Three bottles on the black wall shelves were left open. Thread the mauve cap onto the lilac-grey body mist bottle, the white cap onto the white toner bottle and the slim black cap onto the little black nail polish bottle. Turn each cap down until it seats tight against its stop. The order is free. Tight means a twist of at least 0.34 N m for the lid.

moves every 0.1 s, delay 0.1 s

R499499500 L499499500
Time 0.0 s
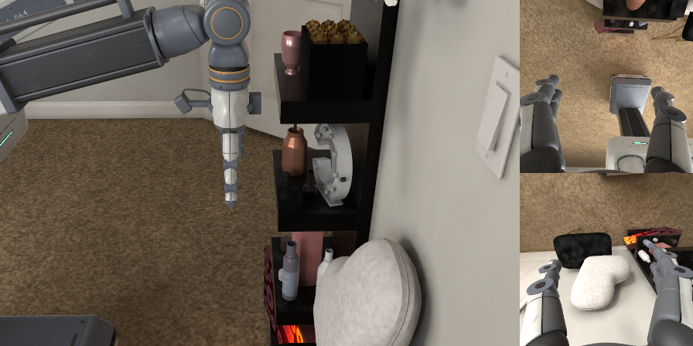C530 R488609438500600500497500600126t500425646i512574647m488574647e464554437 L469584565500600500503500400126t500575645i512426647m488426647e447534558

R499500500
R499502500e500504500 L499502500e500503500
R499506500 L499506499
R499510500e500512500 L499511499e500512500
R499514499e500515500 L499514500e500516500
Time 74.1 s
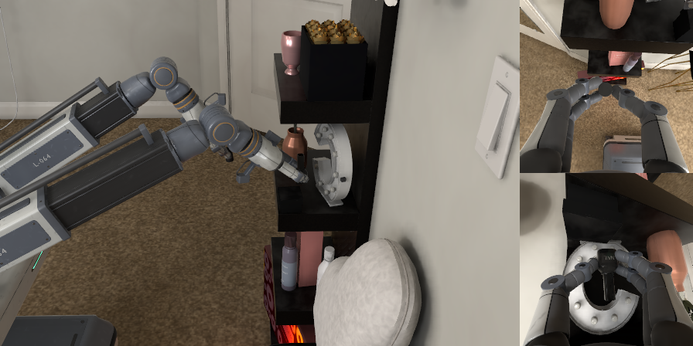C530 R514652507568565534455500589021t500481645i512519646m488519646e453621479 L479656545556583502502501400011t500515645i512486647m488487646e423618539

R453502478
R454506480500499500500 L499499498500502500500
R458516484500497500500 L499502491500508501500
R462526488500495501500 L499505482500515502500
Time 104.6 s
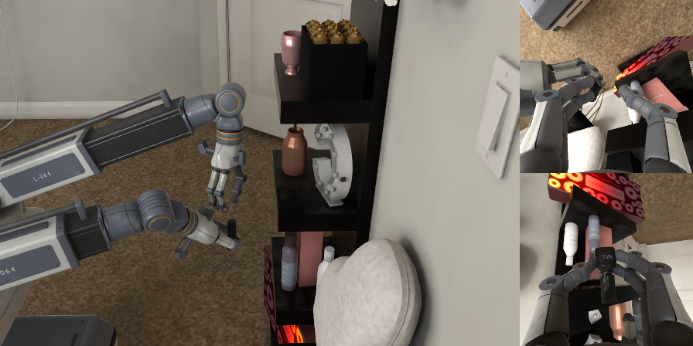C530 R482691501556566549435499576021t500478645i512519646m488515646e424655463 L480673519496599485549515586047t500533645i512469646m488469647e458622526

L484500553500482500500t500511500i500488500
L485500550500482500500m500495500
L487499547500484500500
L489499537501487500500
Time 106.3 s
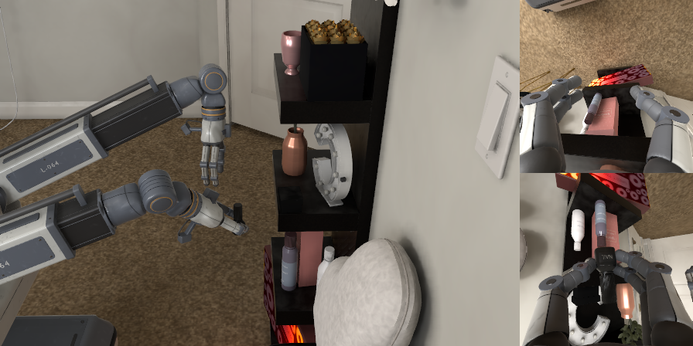C530 R487673497560564548438499579022t500478645i512519646m488515646e429639460 L472673546501599485519515597069t500544645i512457646m488458647e448623549

R518454491502505499500t500511496i500492497
R523460498502504499500i500493498m500491497
R530467506502503499500
R534478514
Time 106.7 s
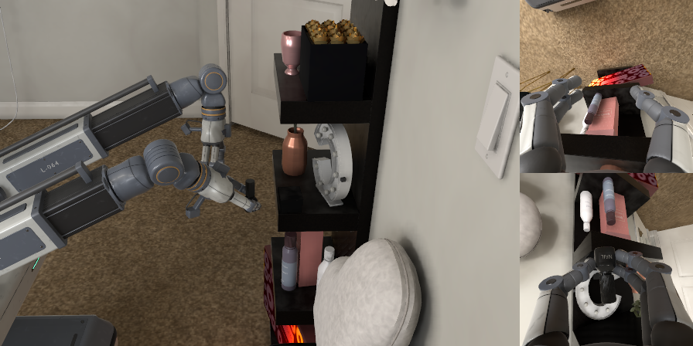C530 R496656495562563546443496582022t500477645i512519646m488515646e437626461 L471673546501599485519515597069t500544645i512457646m488458647e448623549

R536488520501501499500t500511497
R536495524
R535498525t500510497
R534499525
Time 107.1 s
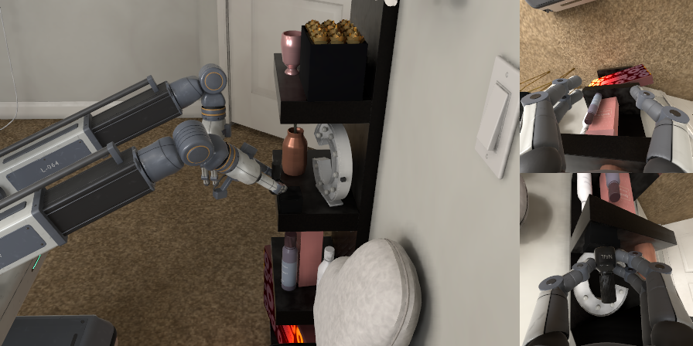C530 R512652504563562546444496583023t500477645i512519646m488515646e451623469 L472673546501599485519515597069t500544645i512457646m488458647e448623549

R534500524
R530505522
R523510518
R513515510
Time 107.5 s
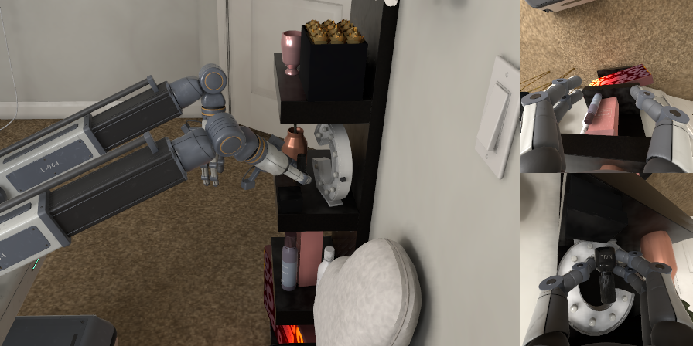C530 R524654513563562546444496583023t500477645i512519646m488515646e463624477 L472673546501599485519515597069t500544645i512457646m488458647e448623549

R505518503
R500518500
R499517499
R499511499
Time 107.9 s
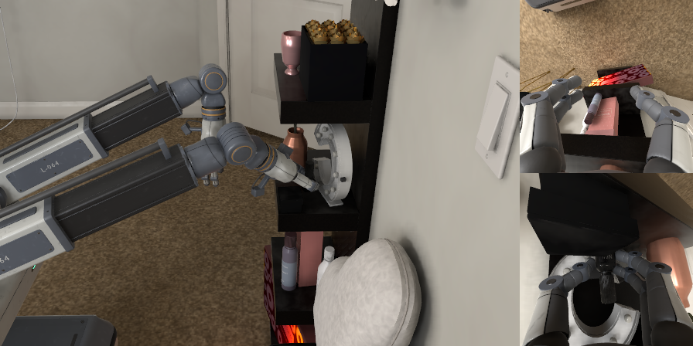C530 R526661514563562546444496583023t500477645i512519646m488515646e464631478 L472673546501599485519515597069t500544645i512457646m488458647e448623549

R499505499
hold
hold
Rt500508498i500495499m500494498
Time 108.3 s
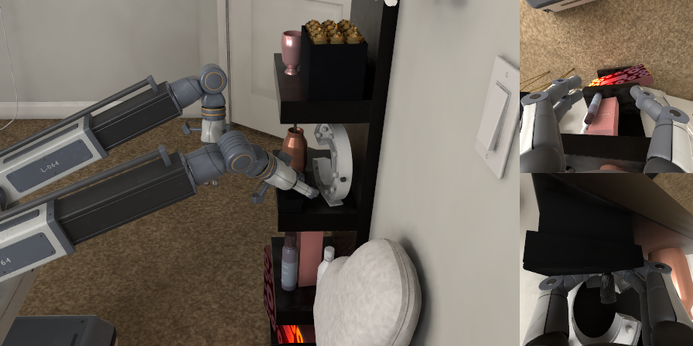C530 R526664514564562546444496583023t500477646i512519646m488516646e464632478 L472673546501599485519515597069t500544645i512457646m488458647e448623549

R499499500t500503499i500498499m500498499
Rt500499500i500501500m500501500
Rt500498500i500502500m500502500
Rt500497500i500503500m500503500
Rt500496500i500505500m500504500
Rt500493500i500507500m500512500
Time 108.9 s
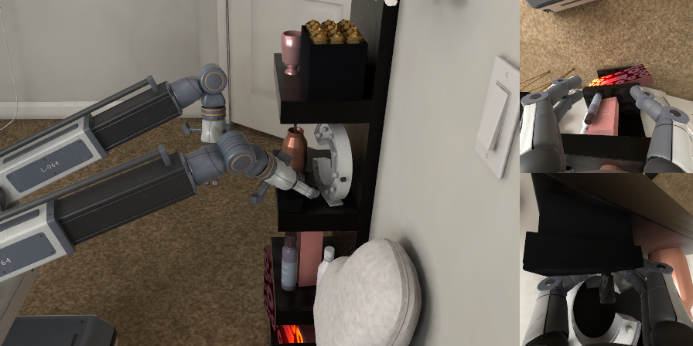C530 R526664514563562546444496583029t500474646i512522646m488519647e464633478 L472673546501599485519515597069t500544645i512457646m488458647e448623549

Rt500496500m500510500
Rt500499500i500504500
hold
R499497499t500501500
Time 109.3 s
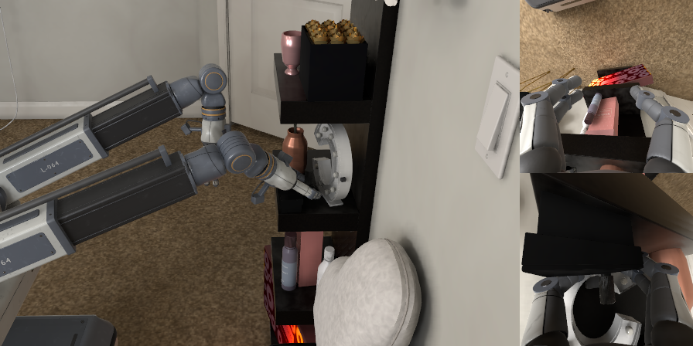C530 R526664514563562546444496583041t500470646i512528646m488528647e464633478 L472673546501599485519515597069t500544645i512457646m488458647e448623549

R493492495
R487486490
R480481486
R477478484
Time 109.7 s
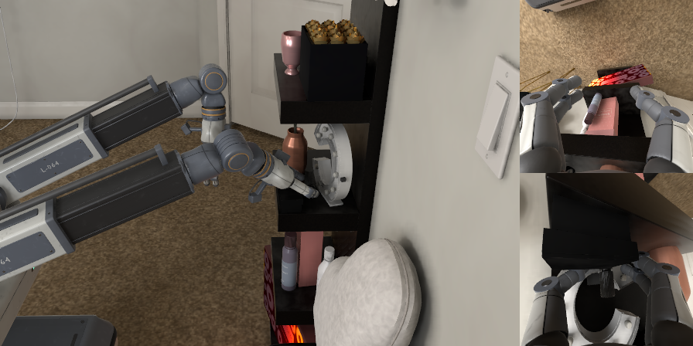C530 R523661512563562546444496583041t500470646i512528646m488528647e460629475 L472673546501599485519515597069t500544645i512457646m488458647e448623549

R472479481
R468482478
R463487475
R461490472t500496500i500504500m500504500
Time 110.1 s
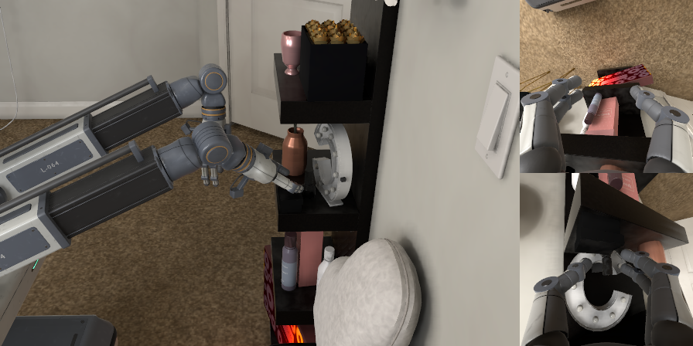C530 R510653502564562546444496583041t500470646i512528646m488528647e448624467 L472673546501599485519515597069t500544645i512457646m488458647e448623549

R461492472t500488500i500513500m500512500
R463492474t500486500i500514500m500514500
R471494480
R479496486i500506500
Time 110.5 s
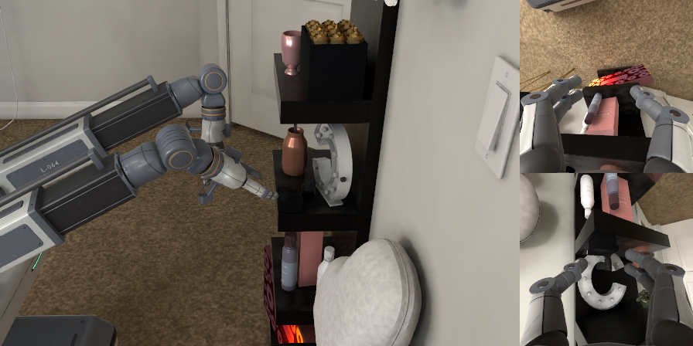C530 R495651492564562546444496583065t500458646i512540647m488540647e434623458 L471673546501599485519515597069t500544645i512457646m488458647e448623549

R490498493
R496498497
hold
hold
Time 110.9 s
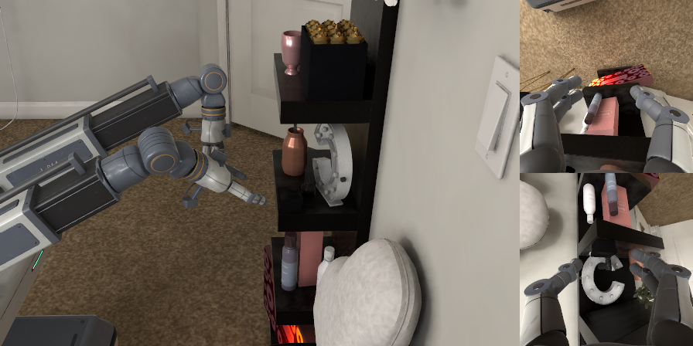C530 R493650490564562546444496583069t500456646i512543647m488542647e432623457 L472673546501599485519515597069t500544645i512457646m488458647e448623549

hold
hold
hold
hold
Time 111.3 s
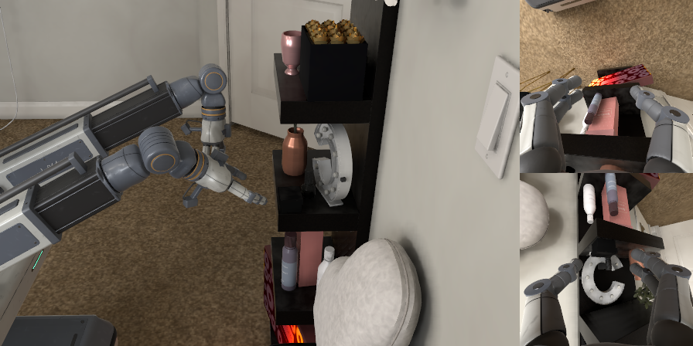C530 R493650490563562546444496583069t500456646i512543647m488543647e432623457 L472673546501599485519515597069t500544645i512457646m488458647e448623549

hold
hold
hold
hold
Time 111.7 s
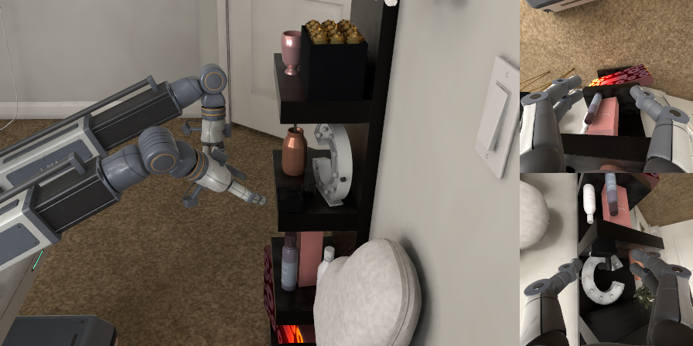C530 R493650490563562546444496583069t500456646i512543647m488543647e432623457 L472673546501599485519515597069t500544645i512457646m488458647e448623549

done
